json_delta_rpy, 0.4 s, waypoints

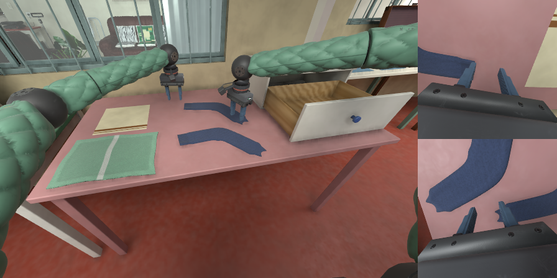R 755 -236 87, 0 0 -100, 90 43 0, 50. L 965 47 92, 0 0 -100, 14 99 0, 50. Base. Camera 148 -16 494, 75 -11 -66, -15 -99 0

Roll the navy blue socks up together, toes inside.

{"right": {"position": {"x": 0.4, "y": 0.4, "z": -0.8}, "rotation": {"roll": -0.1, "pitch": 0.1, "yaw": 0.0}}, "left": {"position": {"x": 0.7, "y": 0.5, "z": -0.7}, "rotation": {"roll": 0.0, "pitch": 0.1, "yaw": 0.0}}, "base": {"forward": 36.6, "left": -68.6, "turn_left": 1.4}}
